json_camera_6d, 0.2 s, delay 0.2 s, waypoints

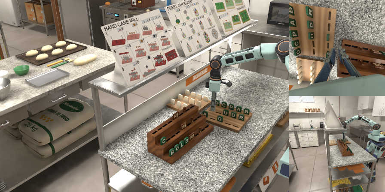R 402 64 1764, 3 88 47, -27 46 -84, 15. Base. Camera 1046, -4 -88 -48
{"arm": {"position": [0.402, 0.064, 1.764], "rotation": [0.962, 0.101, -0.253, -0.271, 0.462, -0.844], "gripper": 0.015}, "base": [0.000, 0.000, 0.000]}

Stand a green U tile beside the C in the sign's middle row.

{"arm": {"position": [0.476, 0.041, 1.821], "rotation": [0.860, 0.218, -0.461, -0.509, 0.426, -0.748], "gripper": 0.015}, "base": [0.000, 0.000, 0.000]}
